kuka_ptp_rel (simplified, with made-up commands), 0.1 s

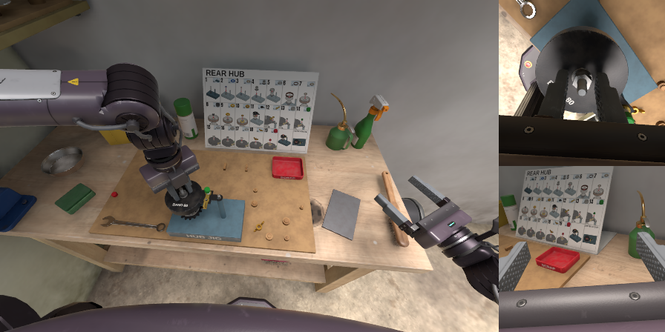R joints 38 106 -100 124 53 23 -109, 414 -334 214, 86 51 0, 51 -86 0, 110. L joints 125 50 -120 125 -75 16 26, 390 199 181, -1 1 -100, 70 -71 -1, 27. Torso joints 798. Base. Camera 130 4 624, 63 5 -78, 8 -100 0

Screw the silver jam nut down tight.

R: PTP_REL {A1 0.00, A2 0.08, A3 -0.01, A4 0.05, A5 0.02, A6 0.04, A7 0.02}
L: PTP_REL {A1 1.83, A2 -0.49, A3 -1.82, A4 0.57, A5 1.29, A6 0.22, A7 11.83}
